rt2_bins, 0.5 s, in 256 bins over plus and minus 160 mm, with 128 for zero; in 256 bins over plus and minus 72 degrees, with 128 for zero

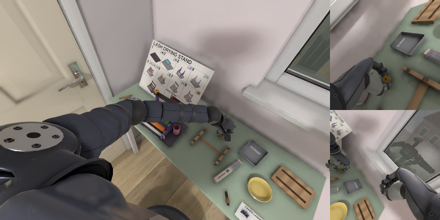R 469 -270 288, 33 8 -94, 91 25 33, 0, tips 16 45 123, 24 54 125, 6 50 125, -10 42 60, -22 40 54. L 595 6 22, 1 0 -100, -78 62 -1, 18, tips 15 -30 124, 23 -63 125, 6 -64 125, -10 -40 59, -21 -40 53. Base. Head 33 51. Camera 114 41 704, 52 34 -78, 54 -84 0

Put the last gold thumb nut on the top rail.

0 128 128 128 128 128 128 254 128 128 128 128 128 128 128 128 128 128 128 128 128 128 128 118 170 177 128 128 144 247 128 128 128 128 128 128 128 128 128 127 127 126 128 128 128 128 128 128 128 128
